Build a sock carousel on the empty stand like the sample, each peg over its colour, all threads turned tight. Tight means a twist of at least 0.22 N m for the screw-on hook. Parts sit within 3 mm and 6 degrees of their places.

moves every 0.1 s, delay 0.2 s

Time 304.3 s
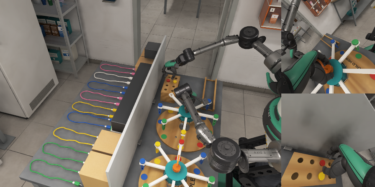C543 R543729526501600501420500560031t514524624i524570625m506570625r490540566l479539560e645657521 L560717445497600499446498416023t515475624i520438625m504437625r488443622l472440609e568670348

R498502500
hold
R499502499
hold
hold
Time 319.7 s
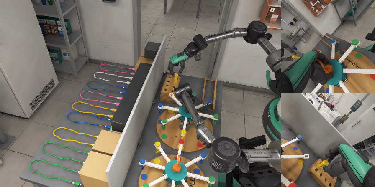C543 R546698492500600501400500502014t514527624i525557626m505555626r490543556l478542551e651650522 L560717445497600499446498416023t515475624i520438625m504437625r488443622l472440609e568670348

R492513477499489500500
R495517491499494500500
R498514499
hold
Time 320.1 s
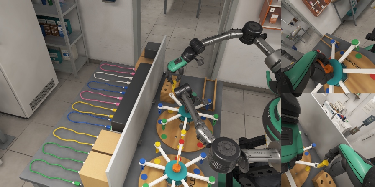C543 R543700477500600501402500478014t514527624i525557626m505555626r489543556l478542551e643649519 L560717445497600499446498416023t515475624i520438625m504437625r488443622l472440609e568670348

R499501501500500500500
hold
R498501501
R495501502498502501500
R493502503496504503500i495482493
R495506503
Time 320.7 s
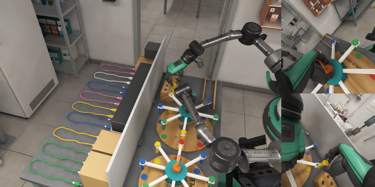C543 R543701477500600500402500478014t514527624i525557626m505555626r489543556l478542551e643650519 L560717445497600499446498416023t515475624i520438625m504437625r488443622l472440609e568670348

R497511501
R498509500
hold
R499505501
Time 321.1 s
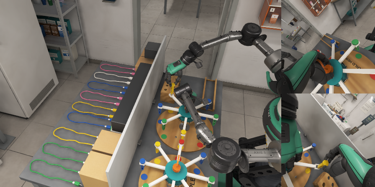C543 R541703478497600497402496481014t514527624i523557627m505556626r489543556l478542551e644651520 L560717445497600499446498416023t515475624i520438625m504437625r488443622l472440609e568670348

hold
R499504501
R499499501t502527491i497482492
R499493501
R498493501
